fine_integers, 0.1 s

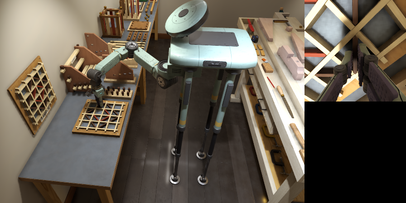R 683 89 48, -1 1 -100, 70 -71 -2, 8. Base. Camera 189 1202 1133, 8 -73 -68, -99 -11 -1
68291,8868,4829,-28911,-11851,67,777,0,0,0

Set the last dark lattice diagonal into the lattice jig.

68296,8864,4822,-28911,-11849,71,1744,3,24,0
